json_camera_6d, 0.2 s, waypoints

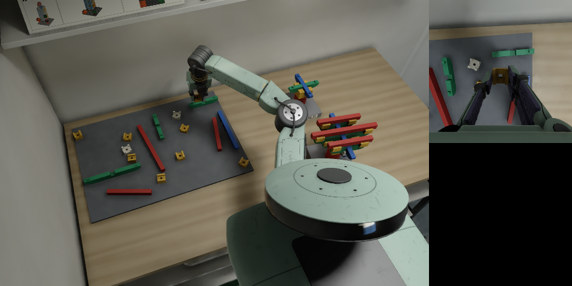R -67 -186 1502, -8 39 92, 96 -22 18, 29. Base. Camera 1250, 1 -58 -81
{"arm": {"position": [-0.067, -0.186, 1.502], "rotation": [-0.274, -0.892, 0.358, 0.958, -0.222, 0.181], "gripper": 0.029}, "base": [0.000, 0.000, 0.000]}

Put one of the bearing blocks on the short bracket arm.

{"arm": {"position": [-0.028, -0.194, 1.498], "rotation": [-0.108, -0.919, 0.379, 0.993, -0.085, 0.077], "gripper": 0.000}, "base": [0.000, 0.000, 0.000]}
